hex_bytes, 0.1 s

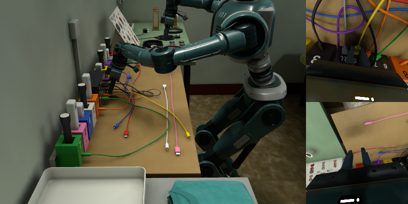R 59 457 1777, -22 98 0, 1 1 -100, 26. L -209 599 1379, -34 94 0, -1 0 -100, 16. Base. Camera 638, -1 43 90, 100 2 0

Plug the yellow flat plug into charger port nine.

800800800800800800C487DD80180E800800800FED800800800
